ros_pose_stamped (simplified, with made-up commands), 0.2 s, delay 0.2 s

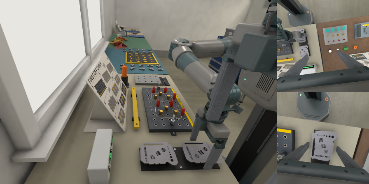R 453 220 21, 0 0 -100, 0 100 0, 119. L 570 431 313, 0 0 -100, 0 100 0, 128. Base. Camera 746 580 485, -9 -87 -49, -100 7 6
right_pose: {position: {x: 0.4530, y: 0.2197, z: 0.0212}, orientation: {x: -0.001, y: -1.000, z: 0.001, w: 0.001}}
right_gripper: {position: 0.1193}
left_pose: {position: {x: 0.5703, y: 0.4311, z: 0.3128}, orientation: {x: 0.001, y: -1.000, z: 0.000, w: 0.001}}
left_gripper: {position: 0.1280}
base: {forward: 0.0000, left: 0.0000, turn_left: 0.000}

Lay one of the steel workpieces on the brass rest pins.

right_pose: {position: {x: 0.4529, y: 0.2195, z: 0.0146}, orientation: {x: -0.001, y: -1.000, z: 0.001, w: 0.000}}
left_pose: {position: {x: 0.5703, y: 0.4310, z: 0.3128}, orientation: {x: 0.001, y: -1.000, z: -0.001, w: 0.001}}
